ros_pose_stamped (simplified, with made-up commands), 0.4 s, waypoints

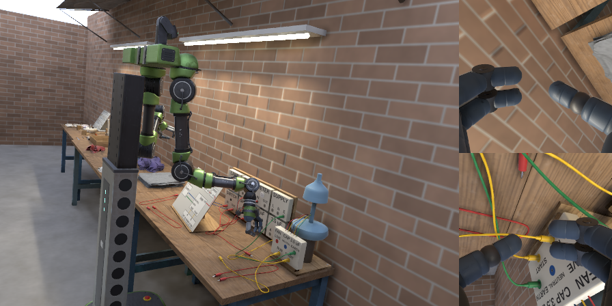R 436 -469 126, 34 -17 -93, 84 50 21, 24, tips 0 -21 129, 12 20 130, -12 20 130. L 369 517 411, 75 -1 -67, -48 68 -55, 24, tips 0 21 130, 12 -20 131, -12 -20 131. Base. Camera -578 -1693 808, 54 82 -19, 84 -52 13
right_pose: {position: {x: 0.4362, y: -0.4687, z: 0.1264}, orientation: {x: 0.501, y: 0.844, z: 0.012, w: 0.192}}
right_gripper: {position: 0.0239}
right_thumb: {thumb_x: 0.0000, thumb_y: -0.0211, thumb_z: 0.1294}
right_index: {index_x: 0.0115, index_y: 0.0199, index_z: 0.1302}
right_middle: {middle_x: -0.0115, middle_y: 0.0199, middle_z: 0.1304}
left_pose: {position: {x: 0.3693, y: 0.5168, z: 0.4114}, orientation: {x: -0.361, y: 0.838, z: -0.169, w: 0.372}}
left_gripper: {position: 0.0238}
left_thumb: {thumb_x: 0.0000, thumb_y: 0.0209, thumb_z: 0.1295}
left_index: {index_x: 0.0115, index_y: -0.0204, index_z: 0.1306}
left_middle: {middle_x: -0.0115, middle_y: -0.0196, middle_z: 0.1310}
base: {forward: 0.0000, left: 0.0000, turn_left: 0.000}

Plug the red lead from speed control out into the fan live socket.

right_pose: {position: {x: 0.4269, y: -0.4816, z: 0.1236}, orientation: {x: 0.503, y: 0.842, z: 0.021, w: 0.193}}
right_thumb: {thumb_x: 0.0000, thumb_y: -0.0209, thumb_z: 0.1293}
right_index: {index_x: 0.0115, index_y: 0.0202, index_z: 0.1300}
right_middle: {middle_x: -0.0115, middle_y: 0.0198, middle_z: 0.1305}
left_pose: {position: {x: 0.3574, y: 0.4997, z: 0.4221}, orientation: {x: -0.359, y: 0.837, z: -0.165, w: 0.378}}
left_gripper: {position: 0.0239}
left_thumb: {thumb_x: 0.0000, thumb_y: 0.0208, thumb_z: 0.1296}
left_index: {index_x: 0.0115, index_y: -0.0209, index_z: 0.1307}
left_middle: {middle_x: -0.0115, middle_y: -0.0195, middle_z: 0.1310}
base: {forward: -0.0030, left: -0.0039, turn_left: -0.001}
